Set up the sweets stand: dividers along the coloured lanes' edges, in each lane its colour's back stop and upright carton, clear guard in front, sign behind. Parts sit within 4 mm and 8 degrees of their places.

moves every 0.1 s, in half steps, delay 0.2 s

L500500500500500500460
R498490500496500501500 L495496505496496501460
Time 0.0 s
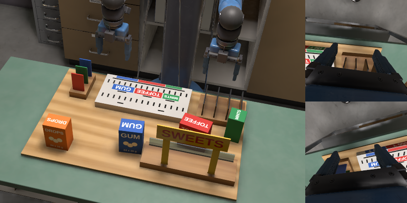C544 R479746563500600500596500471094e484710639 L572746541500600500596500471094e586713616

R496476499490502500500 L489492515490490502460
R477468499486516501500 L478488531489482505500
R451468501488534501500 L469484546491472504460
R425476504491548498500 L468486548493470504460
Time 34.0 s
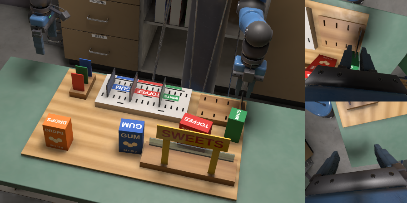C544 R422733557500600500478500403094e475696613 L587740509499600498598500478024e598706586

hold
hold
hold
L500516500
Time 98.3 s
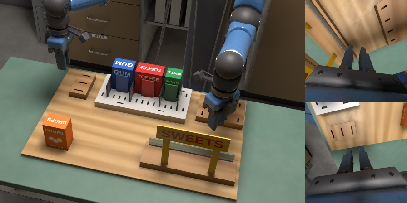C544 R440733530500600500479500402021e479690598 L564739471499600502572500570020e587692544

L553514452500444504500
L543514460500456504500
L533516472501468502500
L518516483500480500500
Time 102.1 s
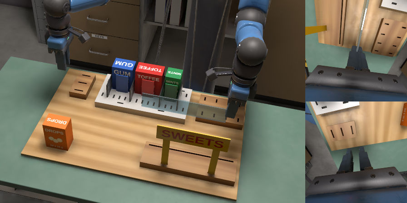C544 R440733530500600500479500402021e479690598 L568728483491599493522508597003e591700559

L467478605488500508500
L465478606491500509500
L463478607493502510500
L464478609496502511500
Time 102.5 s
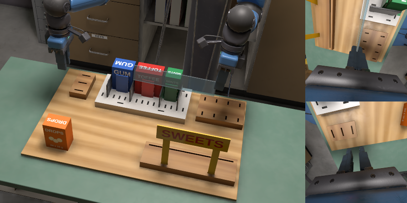C544 R440733530500600500479500402021e479690598 L561723506485597483521520596003e595705581

L464482609501500511500
L463488603504500509500
L466508584510502502500
L468532559516502497500
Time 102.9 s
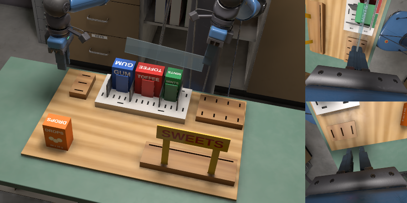C544 R440733530500600500479500402021e479690598 L553719529479596481520523595003e603706596

L472560526520500491500
L478576499522500486500
L481582487520500486500
L485578482515500489500
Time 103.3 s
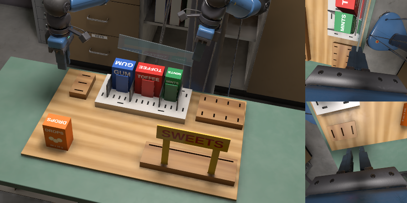C544 R440733530500600500479500402021e479690598 L548731536486599495521508597003e603706595

L491566484
L492552488
L495534494
L498520496
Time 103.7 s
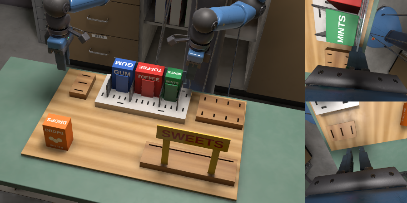C544 R440733530500600500479500402021e479690598 L545746533491600502522500598003e600706592

L499508498
hold
hold
hold
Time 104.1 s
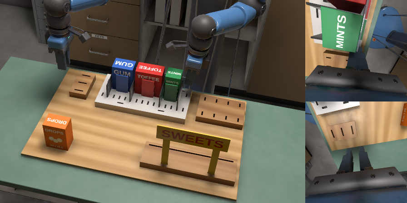C544 R440733530500600500479500402021e479690598 L545749532491600501522501598003e600706592

L500500500
L499504503
L499508503
L500510500
L500510500
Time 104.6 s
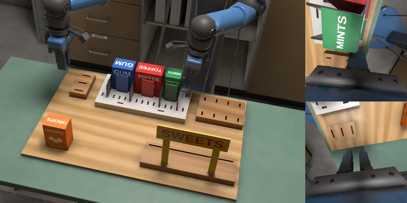C544 R440733530500600500479500402021e479690598 L544749533491600501522501598003e600706592

L500510500501500502500
L501510502
L503510501500500500500
L500510500499500498500
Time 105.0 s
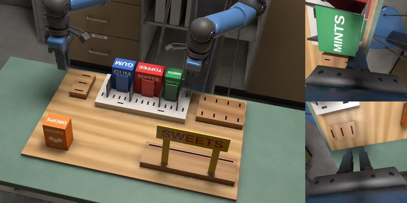C544 R440733530500600500479500402021e479690598 L544752532490600502522500598003e600706592

L498510501500500496500
L498510501
L500510500
L500510500500500500500
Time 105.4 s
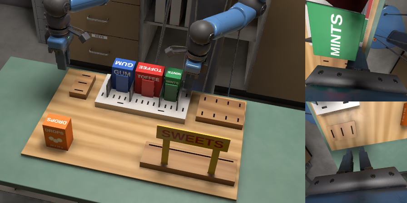C544 R440733530500600500479500402021e479690598 L544754532493600501522500598003e600706592

L500506500
hold
hold
L500500500500500500513
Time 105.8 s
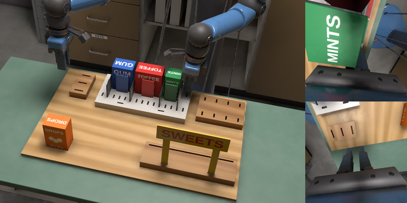C544 R440733530500600500479500402021e479690598 L544756532493600502522500598003e600706592

hold
hold
hold
hold
hold
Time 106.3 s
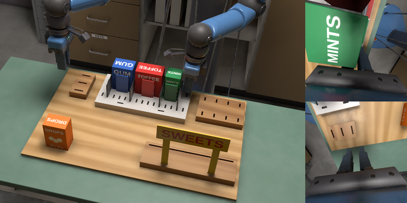C544 R440733530500600500479500402021e479690598 L544756532493600502522500598016e600706592

L504482500
L507464497
L509448487
L511438471501500502518
L503438439502500504500
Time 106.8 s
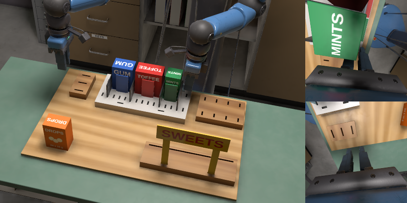C544 R440733530500600500479500402021e479690598 L545751532493600502522500598016e599706591

L496444409501500506500
L493450393499500507500
L491454390497500508500
L489456389497500508500
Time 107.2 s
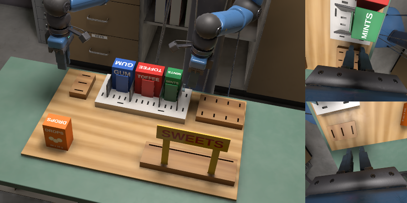C544 R440733530500600500479500402021e479690598 L546738516489599502522501598026e591705577

L489456390497500508500
L491454390499500507500
L492456391503500507500
L490456392505500506500
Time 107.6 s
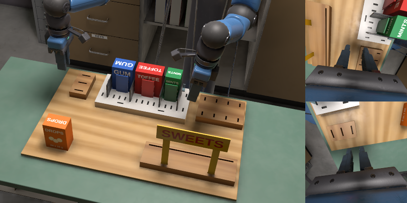C544 R440733530500600500479500402021e479690598 L543728492483599501522503598034e584698556

L490456392504500505500
L491456394503500505500
L493458402501500506500
L493466422500500504500
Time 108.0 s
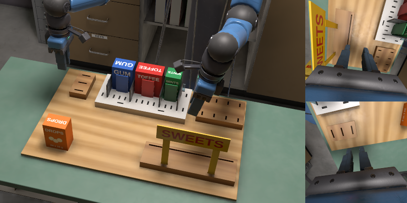C544 R440733530500600500479500402021e479690598 L541719467479598505522500598034e579683534

L494476443500500504500
L494484463
L499490478
L500496491
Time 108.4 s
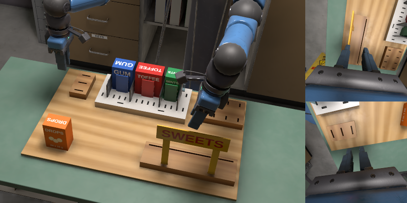C544 R440733530500600500479500402021e479690598 L540712451475597506522500598034e578671522

hold
hold
hold
hold
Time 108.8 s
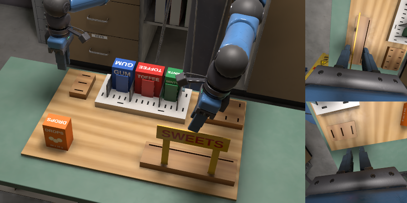C544 R440733530500600500479500402021e479690598 L540711449475597505522500598034e577670521

L498516501
L495532502
L493544503
L494548501
L494548501
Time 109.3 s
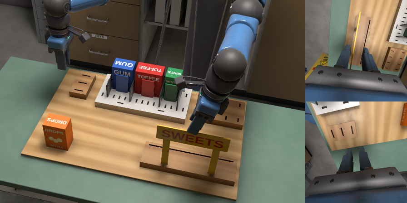C544 R440733530500600500479500402021e479690598 L539716450475597505522500598034e577671522

L495544503
L496532502
L496520502
L498508501
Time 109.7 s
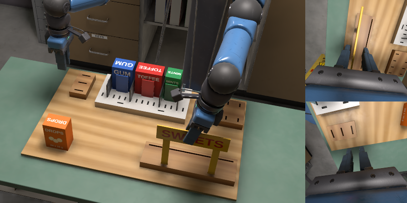C544 R440733530500600500479500402021e479690598 L538727450475597506522500598034e577672523

hold
L500500500
L500500500501500502466
hold
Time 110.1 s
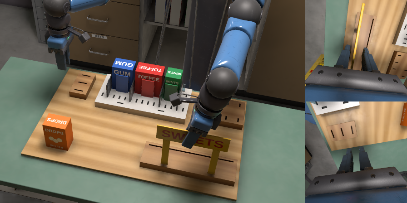C544 R440733530500600500479500402021e479690598 L537728450475597505522500598034e577672523

L502498499500500500500
hold
hold
hold
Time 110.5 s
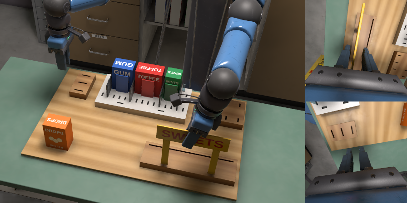C544 R440733530500600500479500402021e479690598 L537728450475597506522500598034e577671523

hold
hold
hold
hold
hold
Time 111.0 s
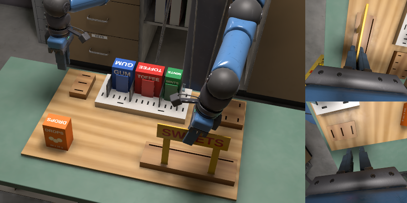C544 R440733530500600500479500402021e479690598 L537728450475597506522500598008e577671523

hold
hold
hold
hold
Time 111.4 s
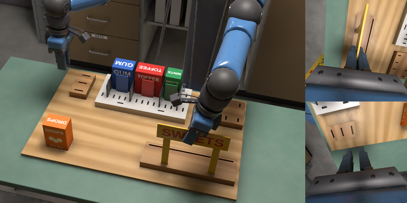C544 R440733530500600500479500402021e479690598 L537728450475597506522500598008e577671523

hold
hold
hold
L500484500
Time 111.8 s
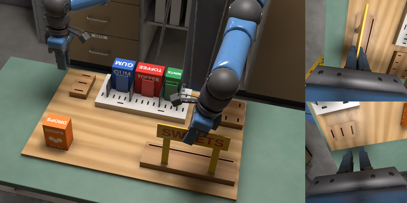C544 R440733530500600500479500402021e479690598 L537728450475597506522500598008e577671523

L500466500
L499442503
L497426508
L487432526
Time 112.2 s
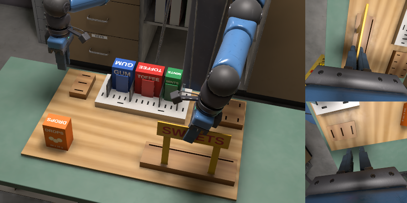C544 R440733530500600500479500402021e479690598 L537724450475597506522500598008e577671523

L473448547
L460474571
L448496588
L443510597
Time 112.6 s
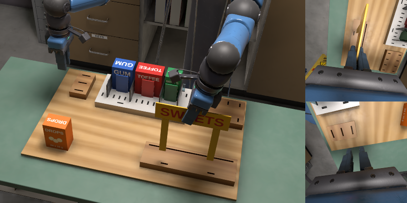C544 R440733530500600500479500402021e479690598 L533710457475597505522501598008e574676528

L444512598
L449514600499500503500
L449514600495500504500
L448512598
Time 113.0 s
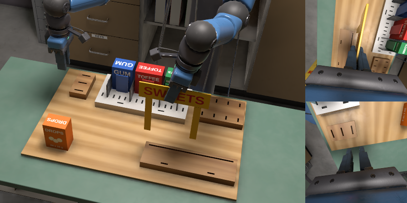C544 R440733530500600500479500402021e479690598 L521712478475597505522501598008e571687542

L445512596
L444514589504500498500
L447514581505500498500
L460516562
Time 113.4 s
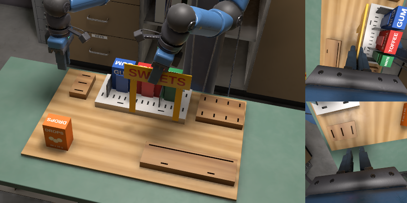C544 R440733530500600500479500402021e479690598 L509715500473596503522503598008e569694555

L475518542
L489518520
L498514505
L502508499
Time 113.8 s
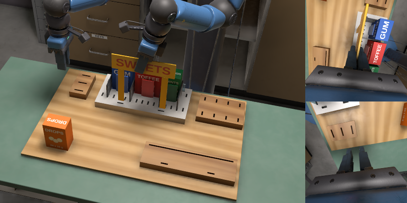C544 R440733530500600500479500402021e479690598 L501719512474597505522501598008e568695561

hold
hold
hold
L501502502
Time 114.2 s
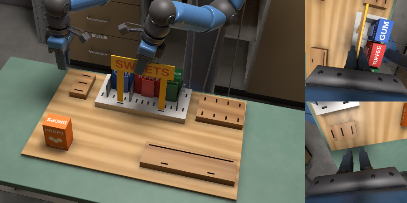C544 R440733530500600500479500402021e479690598 L501721512474596505522500598008e569696561

L499506503
L499510503
L501510502
L500510500
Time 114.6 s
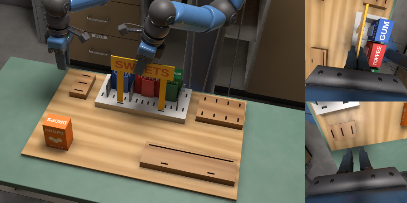C544 R440733530500600500479500402021e479690598 L501722512474597505522500598008e569696561

L500510500
L500510500
L501510502
L500508500
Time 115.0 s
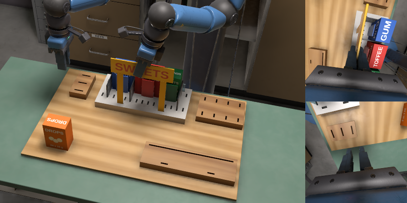C544 R440733530500600500479500402021e479690598 L501724512474597505522500598008e570696562

L499508498
L501510497
L501510497
L498510496
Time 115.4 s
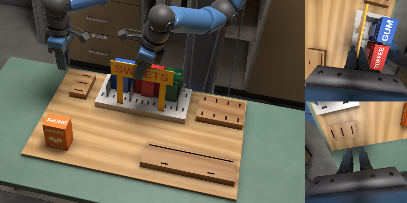C544 R440733530500600500479500402021e479690598 L501727512474597505522500598008e570697562

hold
hold
L500502500500500500524
hold
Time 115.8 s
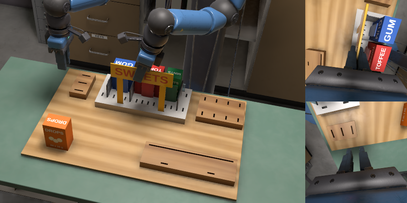C544 R440733530500600500479500402021e479690598 L501728512475597506522500598008e570696562

hold
L500500500
hold
hold
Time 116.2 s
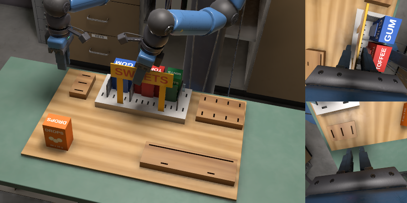C544 R440733530500600500479500402021e479690598 L501729512475597506522500598032e570696562

hold
hold
L502484499
L504466500
L506442499498500501500
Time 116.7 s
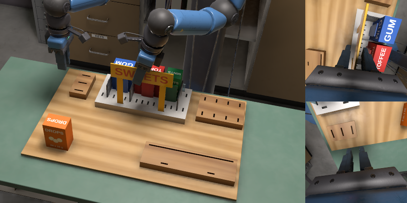C544 R440733530500600500479500402021e479690598 L501727512475597506522500598032e570696562

L510426498495500504540
L526428490488500512540
L548440485482500517540
L574454479477500517540
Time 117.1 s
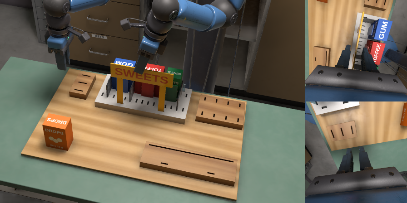C544 R440733530500600500479500402021e479690598 L504713511470595501522506597034e570696560

L594462475477500513531
L599472472479500507500
L593480473480500505500
L576490478486500502500
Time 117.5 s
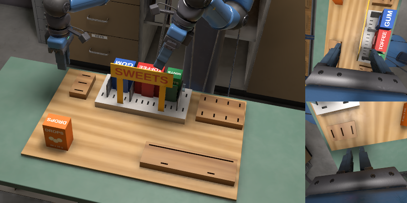C544 R440733530500600500479500402021e479690598 L523704505460591485520524595080e581701565

L555500486493498499500
L532508492498498496500
L514510498
L504508500501500497500
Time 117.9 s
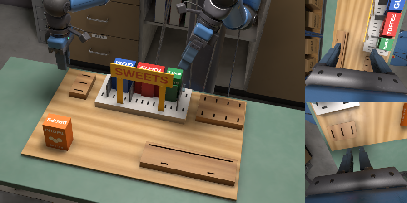C544 R440733530500600500479500402021e479690598 L536703502460589479519531593080e587703568

hold
L500500500
hold
hold
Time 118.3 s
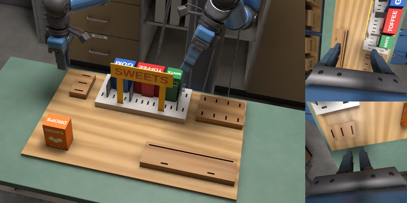C544 R440733530500600500479500402021e479690598 L536704502461590479520530593080e587703569

hold
hold
hold
hold
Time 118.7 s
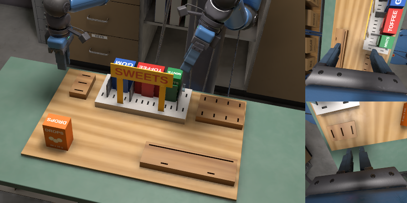C544 R440733530500600500479500402021e479690598 L536704502461590479520530593080e587703569

hold
hold
hold
hold
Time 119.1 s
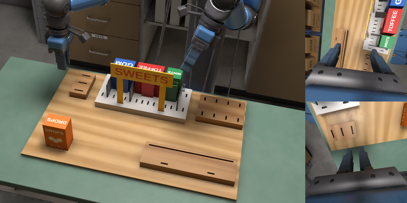C544 R440733530500600500479500402021e479690598 L536704502461590479520530593080e587703569

done
